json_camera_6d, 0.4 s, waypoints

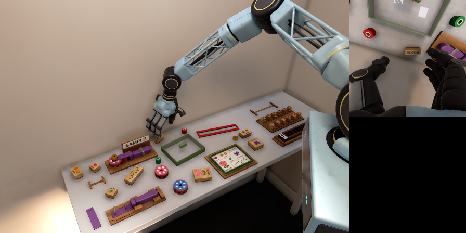R -58 44 1341, -17 74 65, -65 41 -64, 96, tips 0 -61 176, 30 58 178, 0 58 178, -30 58 178. Base. Camera 915, 0 -81 -59
{"arm": {"position": [-0.058, 0.044, 1.341], "rotation": [0.743, 0.529, -0.410, -0.646, 0.411, -0.643], "gripper": 0.096, "thumb": [0.000, -0.061, 0.176], "index": [0.030, 0.058, 0.178], "middle": [0.000, 0.058, 0.178], "ring": [-0.030, 0.058, 0.178]}, "base": [0.000, 0.000, 0.000]}

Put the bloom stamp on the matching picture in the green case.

{"arm": {"position": [-0.063, 0.056, 1.355], "rotation": [0.738, 0.512, -0.439, -0.658, 0.400, -0.638], "gripper": 0.105, "thumb": [0.000, -0.065, 0.176], "index": [0.030, 0.063, 0.178], "middle": [0.000, 0.063, 0.178], "ring": [-0.030, 0.063, 0.178]}, "base": [0.000, 0.000, 0.000]}
